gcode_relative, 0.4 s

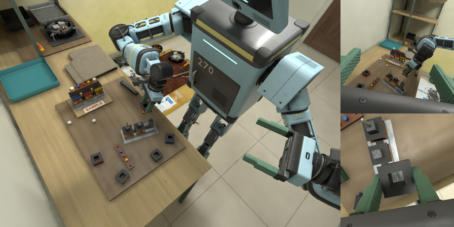R 357 -129 983, 30 -9 -95, -30 -96 0, 46. L 343 312 1306, 33 -94 -7, -94 -33 -1, 110. Base. Camera 683 326 1709, -44 -40 -81, -76 64 10

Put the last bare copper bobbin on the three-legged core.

T1 G91 G1 X-0.3 Y34.9 Z-18.4 A0.0 B0.0 C0.0 S34.8
